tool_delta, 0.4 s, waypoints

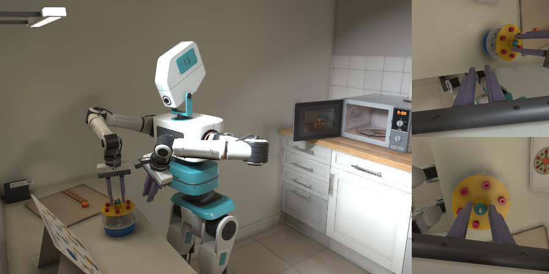R -392 638 1307, 0 100 0, -95 0 -31, 37. L -234 556 1170, -34 86 37, -59 -50 63, 20. Base. Camera 778, -1 27 96, 100 3 0

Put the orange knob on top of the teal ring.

R485508475500500497500 L500500500 B500500500
